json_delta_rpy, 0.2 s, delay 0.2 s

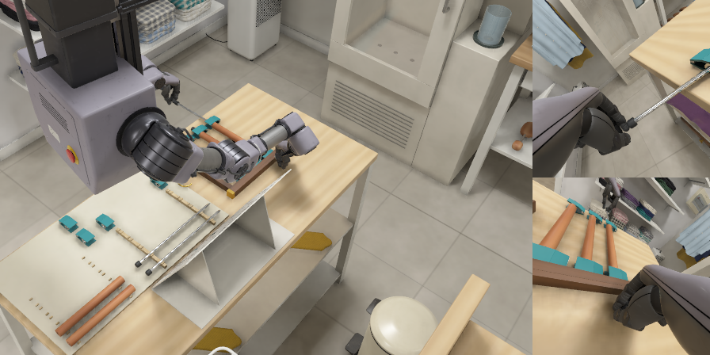R 603 -39 818, 0 0 -100, 34 94 0, 0, tips 13 40 124, 21 50 125, 5 49 125, -12 41 60, -27 39 55. L 504 468 817, 0 0 -100, -98 -18 0, 2, tips 15 -37 124, 21 -54 125, 5 -54 125, -11 -40 65, -27 -37 59. Base. Camera -419 -1001 2231, 48 49 -73, 75 -66 5

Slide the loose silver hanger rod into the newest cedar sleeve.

{"right": {"position": {"x": -0.4, "y": 2.6, "z": 0.4}}, "left": {"position": {"x": 5.7, "y": -32.4, "z": 0.8}, "grip": 0.00, "thumb": {"thumb_x": 0.5, "thumb_y": -4.0, "thumb_z": -1.4}, "index": {"index_x": 0.3, "index_y": 2.2, "index_z": -0.8}, "middle": {"middle_x": 0.0, "middle_y": 2.3, "middle_z": -0.9}}}
